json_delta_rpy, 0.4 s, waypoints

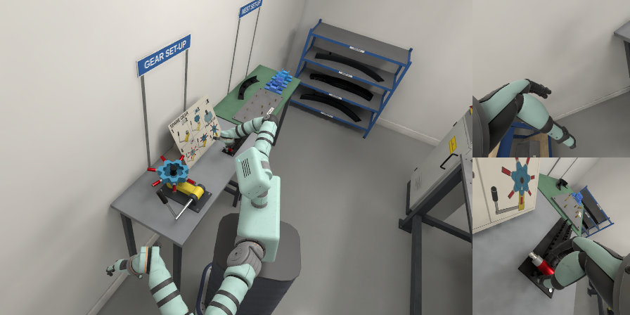R 218 -650 30, -1 1 -100, -34 -94 0, 31, tips 12 17 105, 18 61 106, 3 61 105. L 478 332 245, 0 0 -100, -100 0 0, 81, tips 13 10 103, 18 -89 104, 3 -89 105. Base. Camera 198 738 1301, -2 -72 -69, -98 -12 15

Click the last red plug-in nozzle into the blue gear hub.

{"right": {"position": {"x": -1.1, "y": 0.1, "z": -4.0}, "rotation": {"roll": 0.0, "pitch": -0.1, "yaw": 0.0}, "grip": 0.37, "thumb": {"thumb_x": 0.6, "thumb_y": 2.1, "thumb_z": 0.0}, "index": {"index_x": 0.0, "index_y": -2.2, "index_z": 0.0}, "middle": {"middle_x": 0.0, "middle_y": -1.5, "middle_z": 0.0}}, "left": {"position": {"x": -0.7, "y": 0.4, "z": 0.2}, "rotation": {"roll": -0.1, "pitch": 0.0, "yaw": 0.0}}, "base": {"forward": 0.1, "left": 0.0, "turn_left": 0.0}}
